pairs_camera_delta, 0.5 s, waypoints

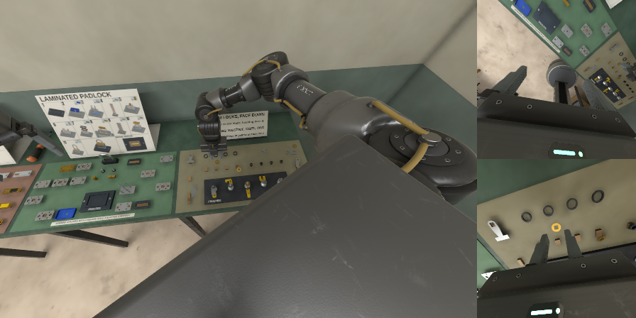R -105 -12 825, 0 54 84, 100 -6 4, 31. L -477 9 394, 0 53 84, 81 -49 31, 110. Head -36 58. Camera 744, 0 -53 -85

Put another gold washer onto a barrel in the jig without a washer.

R: position x=+0 y=+22 z=+35 rotation rx=+0.2 ry=+1.8 rz=+3.1 | L: position x=+0 y=+0 z=+0 rotation rx=+0.0 ry=+0.0 rz=-0.1 | head pan=+0.1 tilt=+0.0
